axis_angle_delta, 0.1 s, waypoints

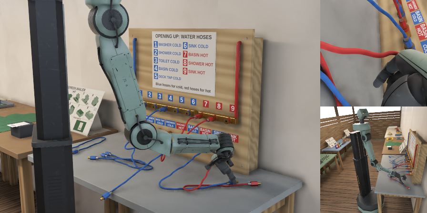R 610 179 32, 50 10 -86, -4 99 10, 48, tips 19 10 149, 20 102 150, 8 52 89, -14 48 79. Base. Camera -115 -1353 683, 26 95 -20, 96 -26 -1

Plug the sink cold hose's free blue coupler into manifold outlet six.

position: -0.2 1.4 -0.2; rotation: -0.01 0.03 1.00 4.2; gripper: 4.7; thumb: 0.1 0.0 0.0; index: 0.0 0.0 0.0; middle: 0.0 0.0 0.0; ring: 0.0 0.0 -0.1
base: 0.0 0.0 0.0
